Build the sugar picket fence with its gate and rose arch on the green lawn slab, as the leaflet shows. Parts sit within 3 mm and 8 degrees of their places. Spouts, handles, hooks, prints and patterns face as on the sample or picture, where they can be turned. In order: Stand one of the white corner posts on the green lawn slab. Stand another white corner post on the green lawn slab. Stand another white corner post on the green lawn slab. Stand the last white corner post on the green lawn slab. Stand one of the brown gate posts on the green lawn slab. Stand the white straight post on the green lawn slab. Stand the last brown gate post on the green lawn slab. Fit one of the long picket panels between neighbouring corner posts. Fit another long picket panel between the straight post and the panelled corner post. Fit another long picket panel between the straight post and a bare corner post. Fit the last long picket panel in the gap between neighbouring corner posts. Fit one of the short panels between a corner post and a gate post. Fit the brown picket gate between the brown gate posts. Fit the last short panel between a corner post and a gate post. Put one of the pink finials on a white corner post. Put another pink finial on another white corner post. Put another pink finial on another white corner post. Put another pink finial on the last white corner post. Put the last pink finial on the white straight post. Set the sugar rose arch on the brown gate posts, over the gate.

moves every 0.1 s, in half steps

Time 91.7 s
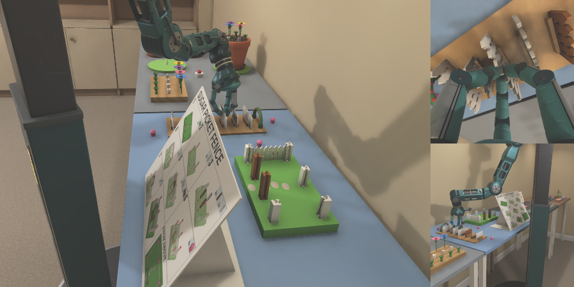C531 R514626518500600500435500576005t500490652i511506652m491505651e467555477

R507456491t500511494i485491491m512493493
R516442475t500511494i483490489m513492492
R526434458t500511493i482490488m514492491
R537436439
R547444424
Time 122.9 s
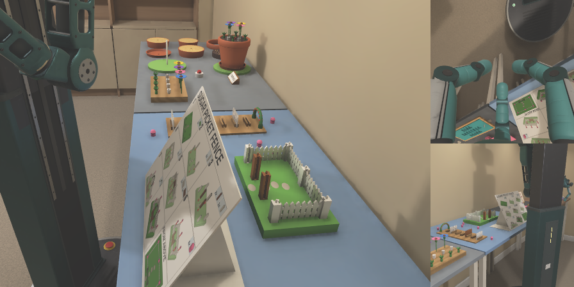C531 R391576371499600500586501551034t500475652i521512652m478513653e423560427

R493500504499500499500 B500500540
B499500546
B500500553
R506500498 B500500559
B500500565
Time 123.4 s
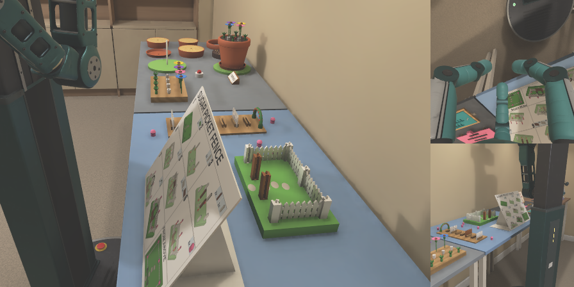C531 R404576369500600500575500566034t500475652i521512652m478513653e427561430

B500500570
B500500575
B500500578
B500500582
B500500584
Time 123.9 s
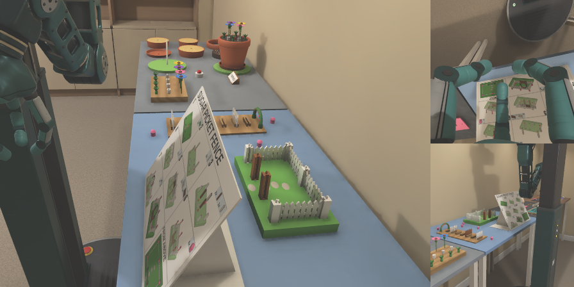C531 R425575370500600500554500584034t500475652i521512652m478513653e430560435

B500500585
B500500587
B500500587
B500500585
B501500584
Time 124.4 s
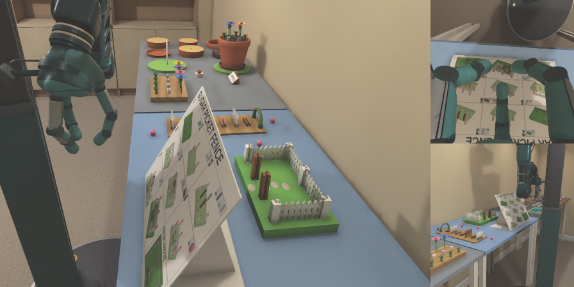C531 R447575379500600500526500597034t500475652i521512652m478513653e432560442

R502500500 B501500581
B500500578
B500500574
B500500569
B500500564
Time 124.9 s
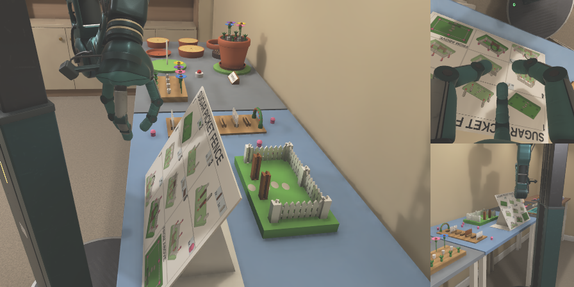C531 R463575391500600500501500600034t500475652i521512652m478513653e432560449

B500500558
B500500551
B500500544
R498500499 B500500536
B500500528
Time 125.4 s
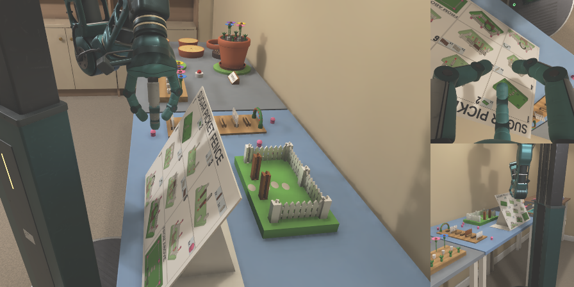C531 R473575403500600500480500598034t500475652i521512652m478513653e431560453

B500500520
B500500512
hold
hold
hold
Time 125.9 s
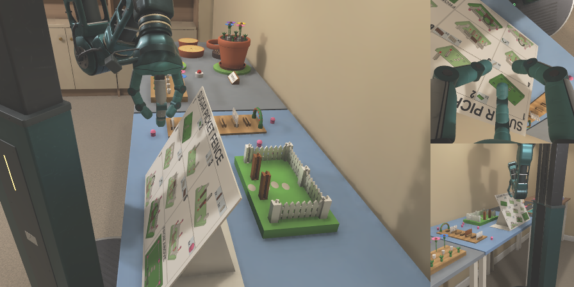C531 R475575405500600500476500597034t500475652i521512652m478513653e431560454

R501496505 B500500500
R504492516500498500500
R511486534500496500500
R515482555500492500500
R521486579500490500500
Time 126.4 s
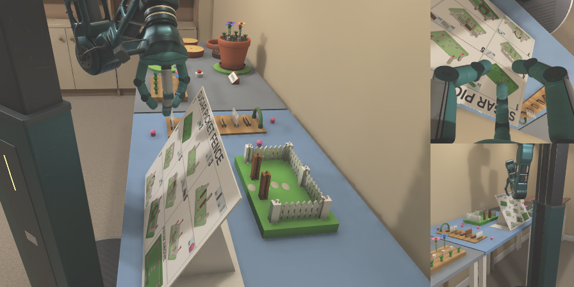C531 R477572414500600499472501596034t500475652i521512652m478513653e432561455

R523494596500488500500
R522502607502486501500
R519512615502484501500
R513524618502484501500
R508536618503486499500
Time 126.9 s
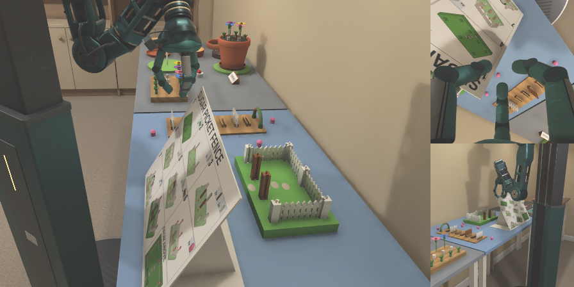C531 R482575443500600499460501592034t500475652i521512652m478513653e427561462

R504552618503486499500
R500564617503484499500
R492576618503484499500
R489582616503486499500
R483588617502486501500
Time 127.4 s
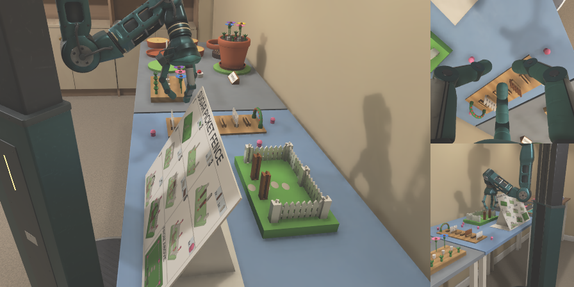C531 R481593473500600499448501586034t500475652i521512652m478513653e417562462

R479590617502484501500
R474588617503484499500
R470582612503486499500
R468572599503488502500
R471562587503488502500
